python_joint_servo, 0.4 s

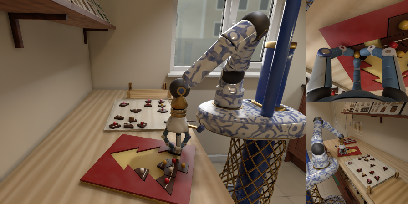R joints -78 48 -48 112 53 45 -28, 387 282 22, -1 1 -100, 90 43 0, 17, tips 0 -17 132, 15 8 133, -14 8 132. Torso joints 581. Base. Camera 525 909 435, -6 -95 -32, -100 6 2
arm.servo_j([-1.355, 0.843, -0.842, 1.953, 0.932, 0.789, -0.485])
arm.gripper.move(0.017)
arm.move_thumb(0.000, -0.017, 0.132)
arm.move_index(0.015, 0.008, 0.133)
arm.move_middle(-0.014, 0.008, 0.132)
torso.move(0.581)
base.move(0.000, 0.000, 0.000)

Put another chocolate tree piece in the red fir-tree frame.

arm.servo_j([-1.380, 0.805, -0.885, 1.965, 0.897, 0.819, -0.466])
arm.gripper.move(0.020)
arm.move_thumb(0.000, -0.018, 0.132)
arm.move_middle(-0.015, 0.009, 0.133)
